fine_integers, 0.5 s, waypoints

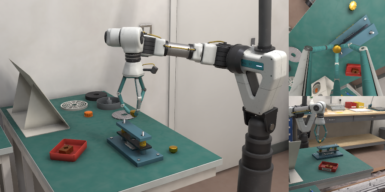R 620 -138 133, -1 0 -100, 96 29 -1, 26, tips 0 -19 198, 17 10 199, -17 10 199. Camera 1344 970 607, -55 -78 -30, -82 57 -1
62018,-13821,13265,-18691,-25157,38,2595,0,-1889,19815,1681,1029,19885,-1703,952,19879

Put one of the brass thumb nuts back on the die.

66128,-14856,13442,-18286,-25563,26,1100,0,-449,19353,-286,-184,19082,288,-143,19092
